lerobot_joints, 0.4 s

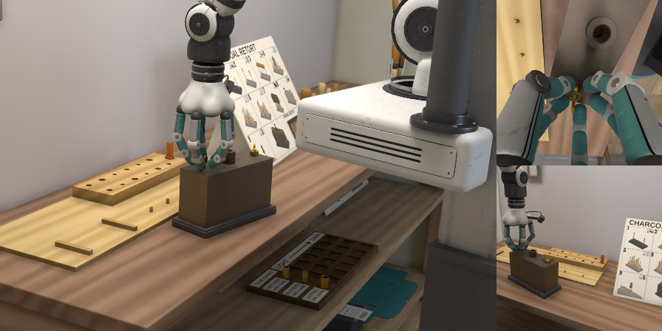R joints -12 25 128 0 27 -132, 455 87 142, 0 0 -100, -81 58 0, 25, tips 0 -21 147, 20 -6 147, 12 16 146, -11 17 147, -20 -6 147. Torso joints 745. Base. Camera -531 1188 580, 60 -75 -29, -77 -64 6
{"j1.pos": -12.4, "j2.pos": 24.9, "j3.pos": 127.8, "j4.pos": -0.4, "j5.pos": 27.3, "j6.pos": -131.5, "grip.pos": 16, "thumb_x.pos": 0.0, "thumb_y.pos": -20.8, "thumb_z.pos": 146.9, "index_x.pos": 19.5, "index_y.pos": -5.7, "index_z.pos": 146.6, "middle_x.pos": 12.2, "middle_y.pos": 16.2, "middle_z.pos": 146.4, "ring_x.pos": -11.4, "ring_y.pos": 16.6, "ring_z.pos": 147.1, "little_x.pos": -19.7, "little_y.pos": -6.3, "little_z.pos": 147.0, "t1.pos": 745.1, "forward.pos": 0.0, "left.pos": 0.0, "turn_left.pos": 0.0}

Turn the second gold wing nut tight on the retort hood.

{"j1.pos": -12.9, "j2.pos": 24.8, "j3.pos": 127.8, "j4.pos": 0.0, "j5.pos": 27.5, "j6.pos": -83.2, "grip.pos": 15, "thumb_x.pos": 0.0, "thumb_y.pos": -20.4, "thumb_z.pos": 146.8, "index_x.pos": 19.4, "index_y.pos": -5.7, "index_z.pos": 146.6, "middle_x.pos": 11.7, "middle_y.pos": 16.5, "middle_z.pos": 146.3, "ring_x.pos": -11.4, "ring_y.pos": 15.6, "ring_z.pos": 146.1, "little_x.pos": -19.5, "little_y.pos": -6.4, "little_z.pos": 147.0, "t1.pos": 745.1, "forward.pos": 0.0, "left.pos": -0.1, "turn_left.pos": 0.0}
